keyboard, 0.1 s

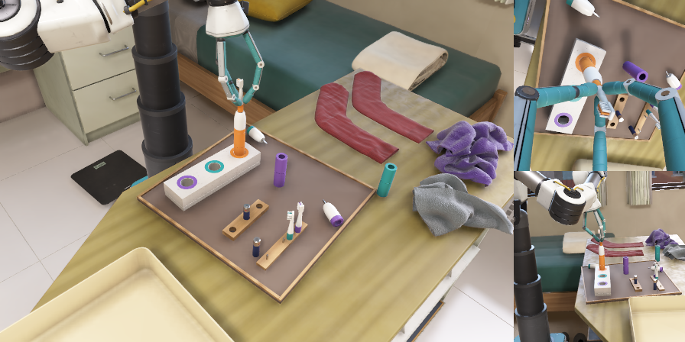R -17 494 778, 17 98 -12, 59 -20 -79, 6, tips 0 -9 198, 8 6 199, -7 5 198. Camera 690, 3 67 74, 100 -4 0

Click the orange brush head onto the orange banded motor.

> x6
